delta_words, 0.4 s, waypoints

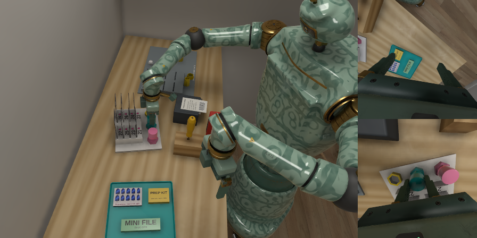R -46 884 823, 0 100 0, 15 0 -99, 37. L 147 678 423, 0 100 0, 30 0 -95, 110. Base. Camera 955, 6 73 68, 100 -8 0

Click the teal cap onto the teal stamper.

R down 2 tipleft 1 close 10 L right 0 B500500500
